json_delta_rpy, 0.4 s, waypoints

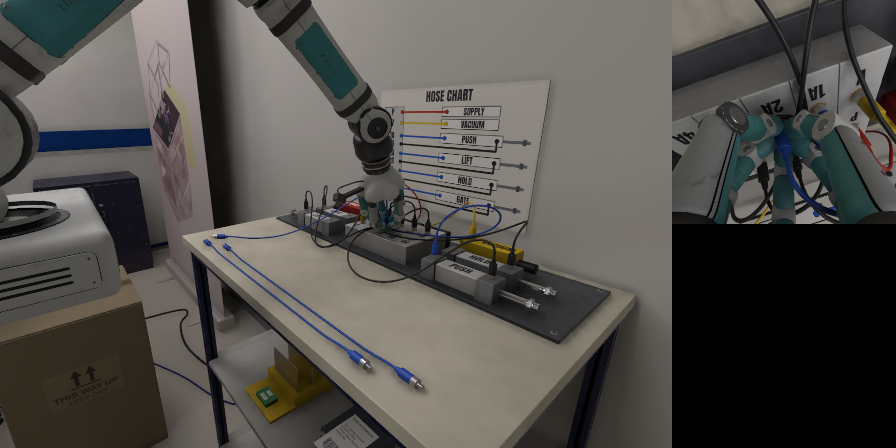R 716 3 73, 37 14 -92, 86 32 39, 6, tips 0 -15 144, 11 -3 145, 5 7 144, -6 7 144, -11 -4 145. Base. Camera 131 -552 324, 59 75 -30, 79 -62 -1

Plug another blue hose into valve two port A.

{"arm": {"position": {"x": -0.1, "y": 0.2, "z": -2.2}, "rotation": {"roll": -0.3, "pitch": 0.7, "yaw": 0.1}, "grip": 0.02, "thumb": {"thumb_x": 0.0, "thumb_y": 12.9, "thumb_z": -8.0}, "index": {"index_x": -22.0, "index_y": 5.8, "index_z": -16.0}, "middle": {"middle_x": -11.4, "middle_y": -15.8, "middle_z": -15.0}, "ring": {"ring_x": 12.9, "ring_y": -17.1, "ring_z": -16.0}, "little": {"little_x": 22.0, "little_y": 7.1, "little_z": -17.0}}, "base": {"forward": 0.2, "left": -0.2, "turn_left": 0.0}}
